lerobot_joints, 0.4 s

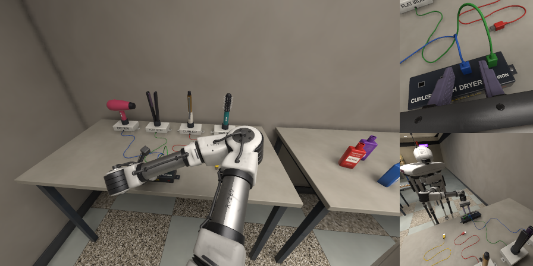R joints 53 106 -99 132 46 -96 -64, 740 -26 86, 69 -45 -58, -55 -84 0, 40. Torso joints 520. Base. Camera 252 -34 552, 77 -32 -55, -39 -92 0
{"j1.pos": 52.9, "j2.pos": 106.3, "j3.pos": -98.5, "j4.pos": 132.5, "j5.pos": 46.3, "j6.pos": -95.9, "j7.pos": -64.0, "grip.pos": 36, "t1.pos": 520.4, "forward.pos": 0.0, "left.pos": 0.0, "turn_left.pos": 0.0}

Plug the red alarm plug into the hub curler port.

{"j1.pos": 52.6, "j2.pos": 106.6, "j3.pos": -86.0, "j4.pos": 123.4, "j5.pos": 68.6, "j6.pos": -102.1, "j7.pos": -66.3, "grip.pos": 36, "t1.pos": 520.1, "forward.pos": 0.2, "left.pos": 0.1, "turn_left.pos": 0.0}
